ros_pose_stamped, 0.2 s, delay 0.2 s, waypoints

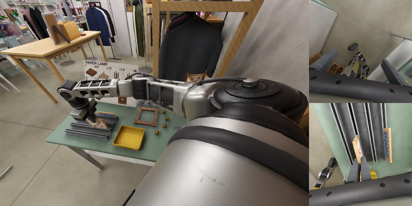R 554 -104 119, 2 -3 -100, 51 -86 4, 5. L 240 400 331, 0 0 -100, 79 -62 0, 110. Base. Head -50 45. Camera 92 -62 574, 46 -54 -71, -77 -64 0
right_pose: {position: {x: 0.5536, y: -0.1043, z: 0.1190}, orientation: {x: 0.964, y: 0.264, z: 0.005, w: 0.019}}
right_gripper: {position: 0.0048}
left_pose: {position: {x: 0.2398, y: 0.4000, z: 0.3313}, orientation: {x: 0.900, y: 0.437, z: 0.000, w: 0.000}}
left_gripper: {position: 0.1100}
base: {forward: 0.0000, left: 0.0000, turn_left: 0.000}
head: {pan: -0.872, tilt: 0.784}

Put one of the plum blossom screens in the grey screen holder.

right_pose: {position: {x: 0.5553, y: -0.1072, z: 0.1090}, orientation: {x: 0.964, y: 0.265, z: 0.002, w: 0.001}}
right_gripper: {position: 0.0000}
left_pose: {position: {x: 0.2392, y: 0.4000, z: 0.3313}, orientation: {x: 0.900, y: 0.437, z: -0.001, w: 0.000}}
base: {forward: 0.0000, left: 0.0000, turn_left: -0.001}
head: {pan: -0.869, tilt: 0.784}
